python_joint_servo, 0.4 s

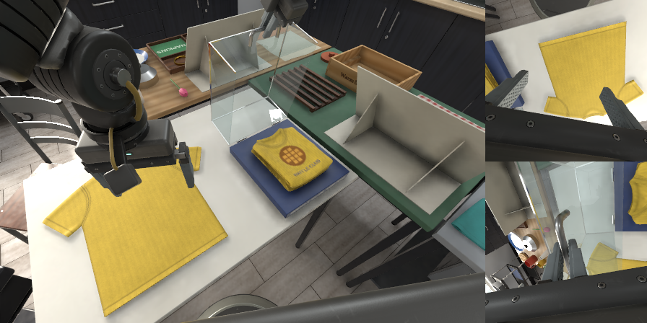R joints 122 17 -114 68 -59 20 32, 723 -153 383, 45 23 -86, -78 -37 -50, 10. L joints 132 18 -101 135 -62 29 -149, 345 110 303, 0 0 -100, 0 100 0, 110. Torso joints 734. Base. Head -8 52. Camera 124 -10 623, 61 -9 -79, -14 -99 0
right.servo_j([2.124, 0.299, -1.994, 1.184, -1.030, 0.350, 0.566])
right.gripper.move(0.010)
left.servo_j([2.297, 0.308, -1.768, 2.364, -1.078, 0.501, -2.598])
left.gripper.move(0.110)
torso.move(0.734)
base.move(0.000, 0.000, 0.000)
head.move(-0.138, 0.907)

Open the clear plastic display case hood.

right.servo_j([2.116, 0.286, -1.999, 1.157, -1.021, 0.350, 0.555])
right.gripper.move(0.007)
left.servo_j([2.296, 0.308, -1.769, 2.361, -1.079, 0.502, -2.601])
head.move(-0.140, 0.907)
